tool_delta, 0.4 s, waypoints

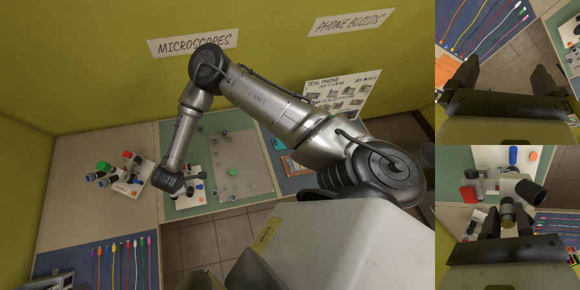R -150 649 84, -1 100 4, 39 5 -92, 29. L -367 502 -237, 0 100 0, 64 0 77, 94. Base. Head -50 69. Camera 1644, 0 93 36, 100 0 0

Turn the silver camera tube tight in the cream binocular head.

R500501500500500603497 L500500500 E500500
